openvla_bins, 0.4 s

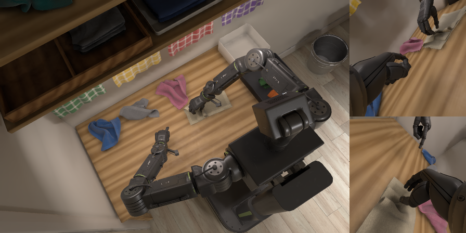R 126 -30 1535, 8 37 93, -92 37 -7, 23, tips 13 21 104, 17 57 105, 3 57 105, -11 54 103, -23 55 92. L -45 112 1456, 9 19 98, 3 98 -20, 0, tips 28 -66 79, 24 -92 102, 4 -33 54, -9 -31 49, -19 -31 46. Base. Camera 2288, -10 -36 -93

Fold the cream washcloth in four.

125 128 127 128 128 128 146 128 124 128 128 131 129 128 133 128 128 135 128 128 133 128 128 128 128 128 128 128 0 128 128 128 128 128 128 128 128 128 128 128 128 128 128 128 128 128 128
